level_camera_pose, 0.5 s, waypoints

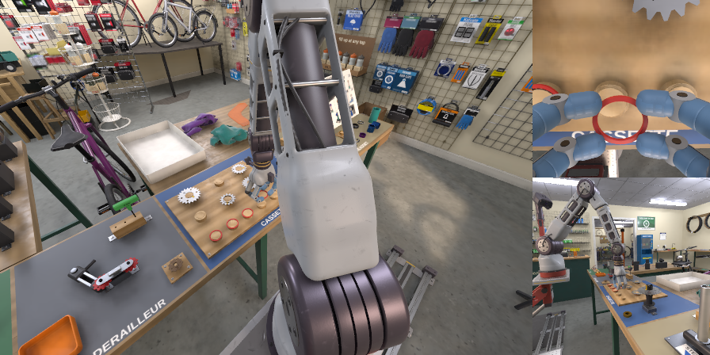R -14 584 550, 0 100 0, 72 0 69, 23, tips 18 -21 130, 18 19 130, -18 19 130, -18 -20 130. Base. Camera 631, 0 67 75, 100 0 0
R497646387500600500572500569023t500500500i500500500m500500500r500500500 B500500500

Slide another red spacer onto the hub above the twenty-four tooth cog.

R511625417500600499572500569009t500502499i500495498m500494498r500507497
